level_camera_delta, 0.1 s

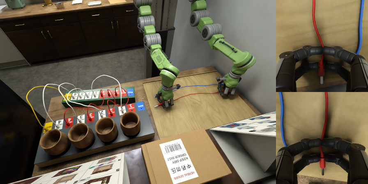R 137 679 497, 0 100 0, 42 0 -91, 0, tips 18 -7 130, 18 6 130, -18 12 129, -18 -11 129. L 534 680 576, 0 100 0, 7 0 100, 0, tips 19 6 129, 18 -5 129, -18 -12 129, -18 10 128. Base. Camera 1544, -3 75 66, 100 4 0

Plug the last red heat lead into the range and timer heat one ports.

R500500500500500500500t500523479i500466465m500467470r500533470 L500500500500500500500t499477480i500533467m500533471r500468472 B500500500
